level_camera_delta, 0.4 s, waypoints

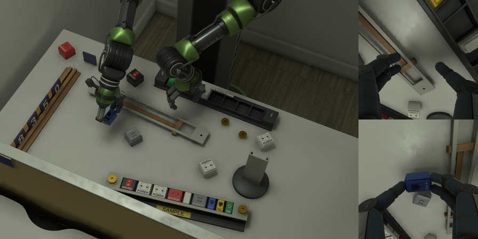R -171 1449 956, 0 100 0, 50 0 87, 40, tips 0 -29 145, 12 28 146, -12 28 147. L 75 1461 1023, -7 100 -2, 94 7 32, 60, tips 0 39 146, 12 -38 147, -12 -38 146. Base. Camera 1543, 3 84 54, 100 -4 0

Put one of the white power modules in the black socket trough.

R614495576501495500485t500514496i500488497m500487497 L551499355498609492501t500500500i500499500m500500500 B500500500
